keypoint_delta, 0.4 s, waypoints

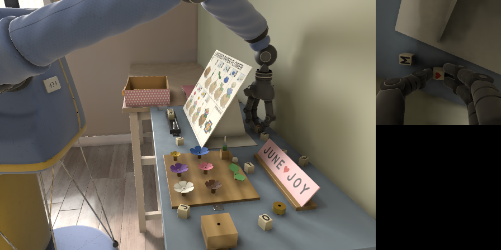R 272 404 991, 0 100 0, -47 0 88, 19, tips 0 -22 177, 15 19 178, -15 20 178. Camera 1235, 0 38 93, 100 0 0

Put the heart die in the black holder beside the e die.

R500500500493500514507500486t500505498i500497498m500497499
